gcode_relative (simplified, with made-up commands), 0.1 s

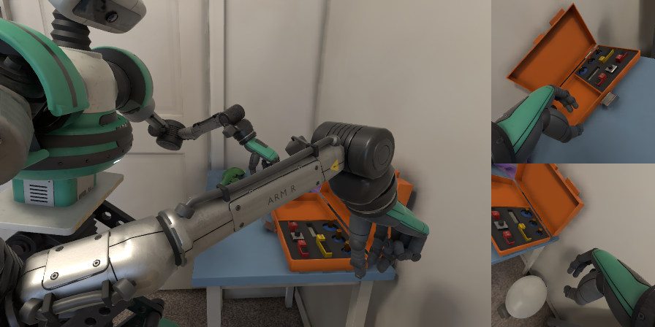R 564 -272 911, 0 0 -100, 90 44 0, 24, tips 15 27 124, 24 66 125, 7 66 125, -10 41 66, -22 39 60. L 470 156 866, 1 -1 -100, -96 29 -1, 32, tips 15 -24 125, 24 -71 125, 7 -70 126, -10 -40 66, -22 -39 60. Base. Camera 346 -593 1175, 8 95 -31, 100 -8 3

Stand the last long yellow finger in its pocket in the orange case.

T2 G91 G1 X-12.8 Y15.4 Z-0.4 A0.0 B0.0 C-0.4 S31.3
